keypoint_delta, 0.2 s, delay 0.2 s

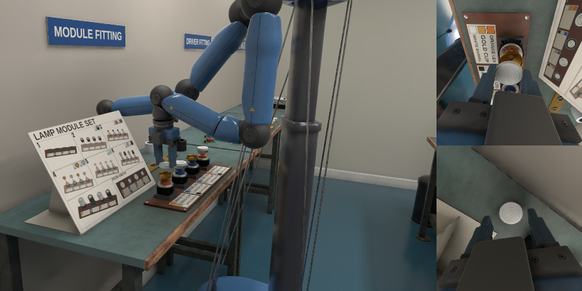R -457 467 1412, -16 98 -8, -44 0 90, 62. L -161 380 1201, 5 99 9, -87 0 49, 45. Base. Camera 1314, 1 25 97, 100 -4 0

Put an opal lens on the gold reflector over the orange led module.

R499509501 L498509500508501496492501505 B500500500
